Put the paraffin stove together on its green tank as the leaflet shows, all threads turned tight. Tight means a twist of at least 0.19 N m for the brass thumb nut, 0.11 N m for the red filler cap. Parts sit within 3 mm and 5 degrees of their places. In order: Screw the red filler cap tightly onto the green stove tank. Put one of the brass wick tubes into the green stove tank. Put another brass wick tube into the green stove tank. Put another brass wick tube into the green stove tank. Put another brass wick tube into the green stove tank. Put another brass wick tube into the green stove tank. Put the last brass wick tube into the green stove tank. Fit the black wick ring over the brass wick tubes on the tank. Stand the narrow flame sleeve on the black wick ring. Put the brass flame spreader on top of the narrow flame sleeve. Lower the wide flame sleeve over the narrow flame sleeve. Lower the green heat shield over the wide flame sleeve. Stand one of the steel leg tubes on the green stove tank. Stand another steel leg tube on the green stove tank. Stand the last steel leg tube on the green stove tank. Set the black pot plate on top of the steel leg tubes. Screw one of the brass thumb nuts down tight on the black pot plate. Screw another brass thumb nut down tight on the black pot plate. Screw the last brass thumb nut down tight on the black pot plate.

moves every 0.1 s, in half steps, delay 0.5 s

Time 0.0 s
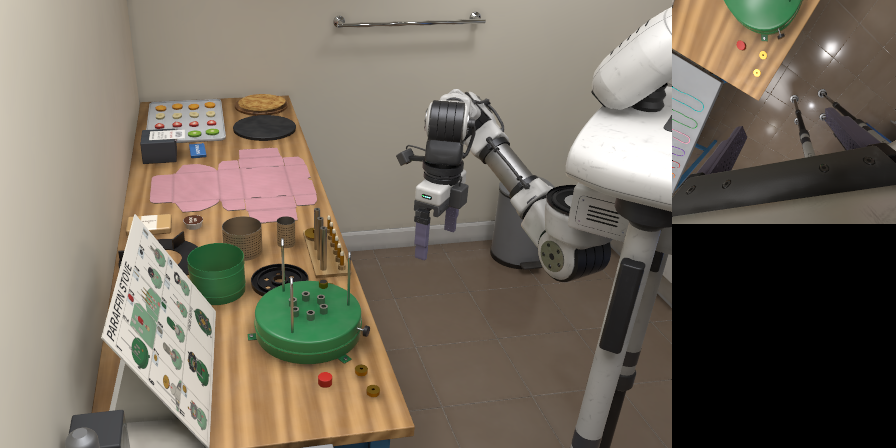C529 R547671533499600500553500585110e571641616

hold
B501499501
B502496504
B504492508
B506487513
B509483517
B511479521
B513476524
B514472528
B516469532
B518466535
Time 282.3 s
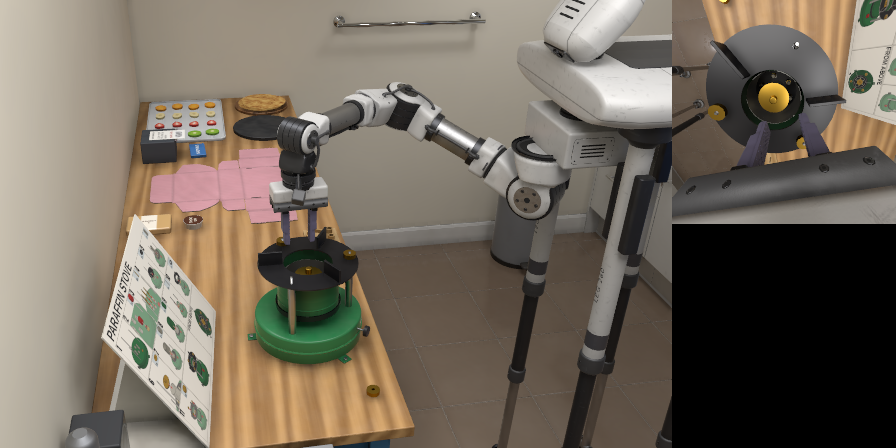C529 R486695571499600499411499455042e536647646

R559506421500402498500
R557518421500402500500
R557528421500402500500
R558546423500404500500
R554564427500410500500
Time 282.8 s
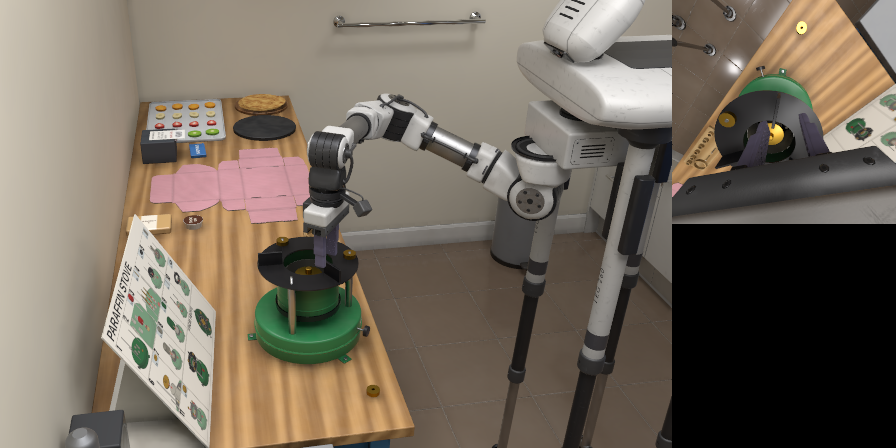C529 R501694551499600499475499403042e530651635

R545584438498424500500
R537600452498440500500e484562462
R524610467500458500500e487564473
R516614480500474500500e490562483
R507614491500486500500e493558493
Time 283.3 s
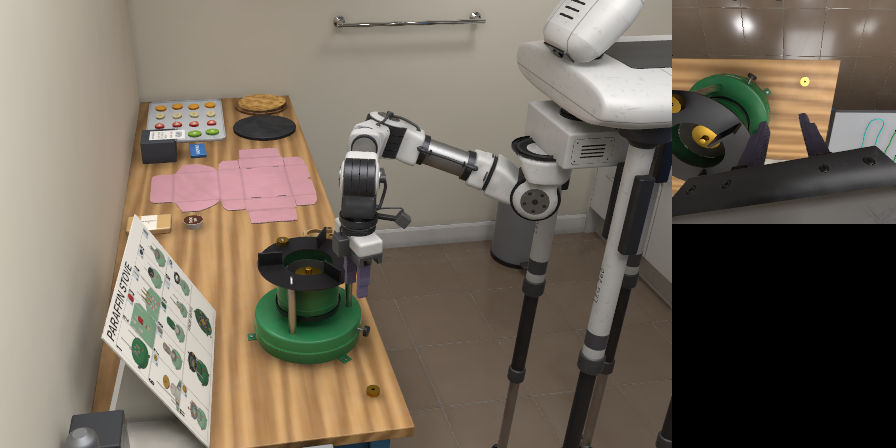C529 R514699534499600500549500413042e526656623

R504608498e496554498
R502590500e496548502
R500564500
R500536500
hold
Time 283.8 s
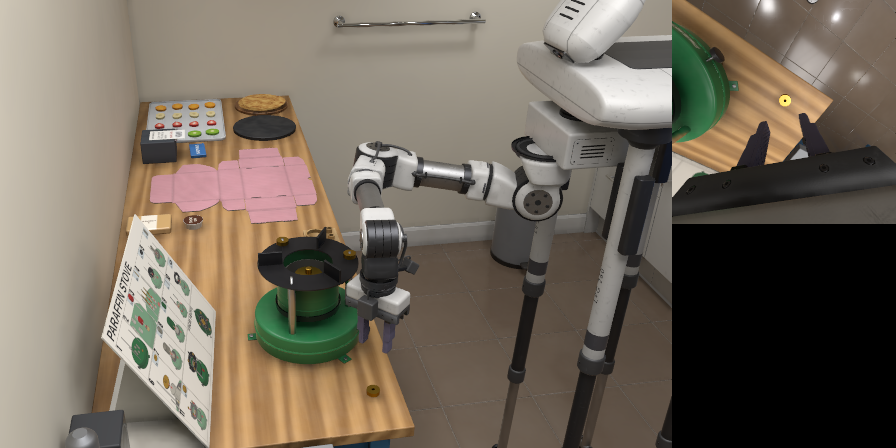C529 R522727522499600499585500447042e522673614

hold
hold
hold
hold
hold
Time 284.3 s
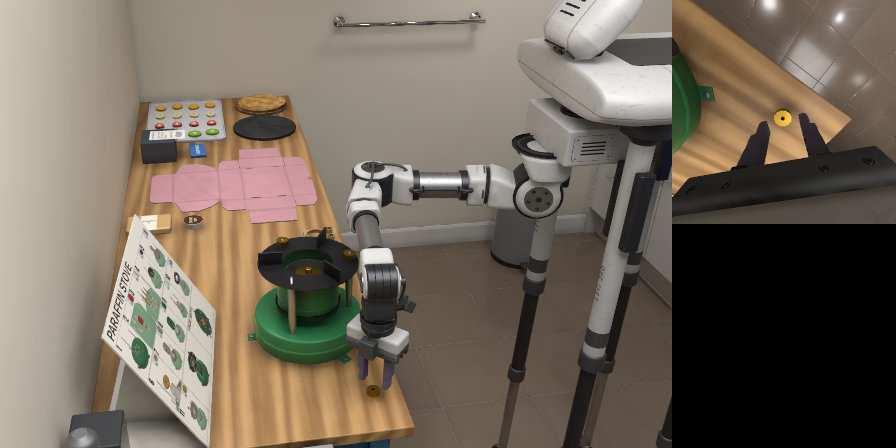C529 R523745522499600499585500448042e521681614

R496516500
R494530501
R496534500
R500524500
R500512500498500500500
hold
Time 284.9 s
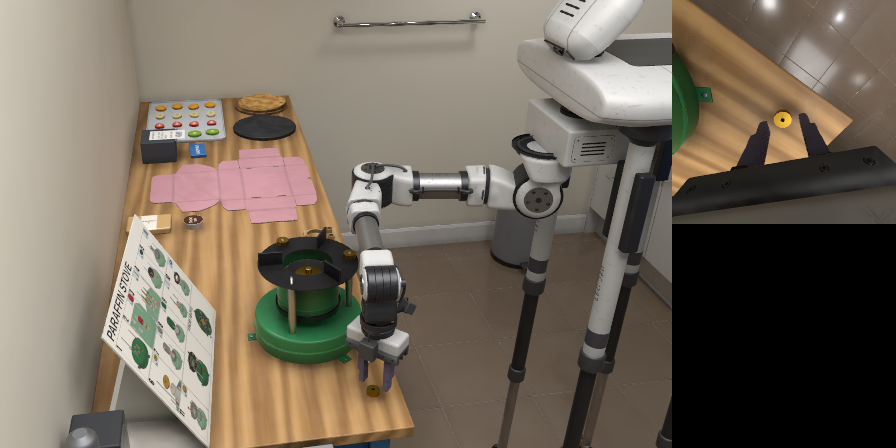C529 R522745522499600499585500448042e521681614

R500500500
hold
hold
R500500500500500500460
R500500500500500500460
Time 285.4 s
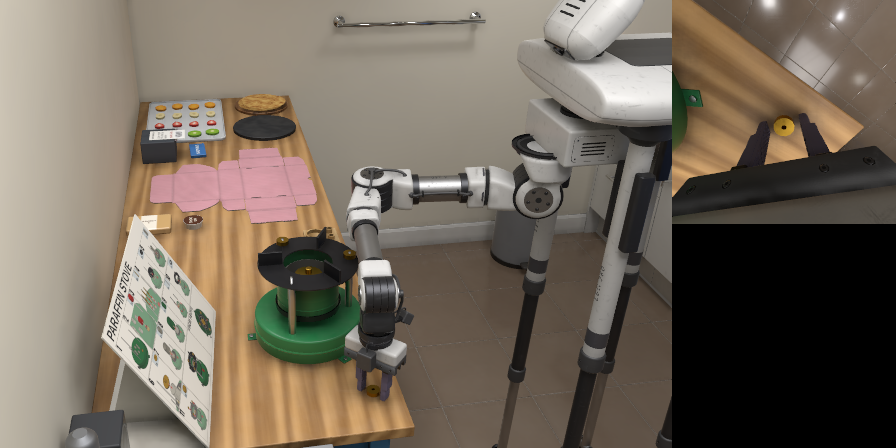C529 R522750522499600498585500448042e521684614

R500500500500500500460
R500500500500500500468
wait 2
R500486500
R498462500
R494430503500492500500
